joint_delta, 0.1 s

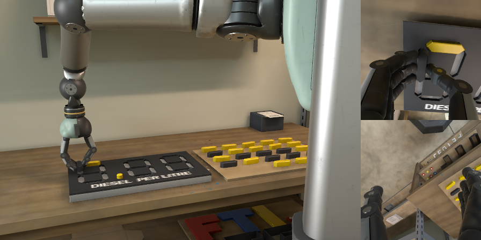R joints 128 36 -113 131 -70 24 93, 397 -144 277, 0 0 -100, 0 100 0, 126, tips 0 -75 145, 23 74 147, 0 74 147, -23 74 147. L joints 75 106 -104 80 -63 9 -169, 201 743 55, -1 0 -100, 59 -80 -1, 12, tips 0 16 144, 23 -13 146, 0 -13 147, -23 -13 146. Torso joints 784. Base. Camera -683 144 425, 93 28 -23, 29 -96 -1

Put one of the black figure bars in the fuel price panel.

L497495489498515502504488t500491496i500504499m500506497r500505498 B500500500
